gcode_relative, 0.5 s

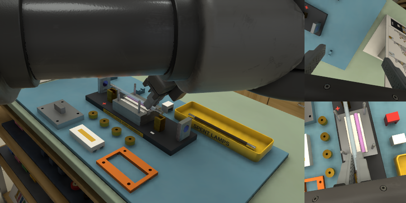R 567 -284 939, 14 52 -84, 96 -26 0, 8. L 627 70 1097, 0 0 -100, 0 100 0, 110. Camera 50 -554 1258, 78 40 -48, 49 -87 7

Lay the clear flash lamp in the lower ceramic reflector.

T1 G91 G1 X0.0 Y0.0 Z-2.7 A0.0 B0.0 C0.0 S5.2
T2 G91 G1 X-0.1 Y-0.3 Z0.0
